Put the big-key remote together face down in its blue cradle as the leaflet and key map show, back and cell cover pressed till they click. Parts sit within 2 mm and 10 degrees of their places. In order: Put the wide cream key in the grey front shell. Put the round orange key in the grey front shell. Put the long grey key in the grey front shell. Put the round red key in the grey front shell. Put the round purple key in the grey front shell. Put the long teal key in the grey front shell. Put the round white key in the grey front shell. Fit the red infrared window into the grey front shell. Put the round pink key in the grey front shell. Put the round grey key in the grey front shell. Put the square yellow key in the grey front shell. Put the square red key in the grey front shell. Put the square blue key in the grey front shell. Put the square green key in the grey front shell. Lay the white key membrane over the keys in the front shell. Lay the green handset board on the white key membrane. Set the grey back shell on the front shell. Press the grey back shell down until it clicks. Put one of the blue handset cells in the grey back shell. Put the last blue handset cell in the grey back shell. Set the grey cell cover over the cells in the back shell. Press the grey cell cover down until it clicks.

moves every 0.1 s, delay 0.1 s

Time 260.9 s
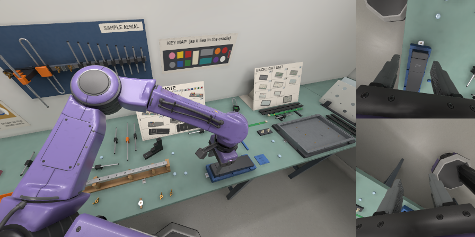C546 R651609263500600500457500410050e629586189 L540622308500600500475500597060e460542313 E514546

hold
hold
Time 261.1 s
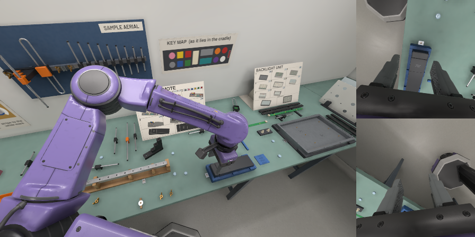C546 R651609263500600500457500410050e629586189 L540622308500600500475500597060e460542313 E514546

done
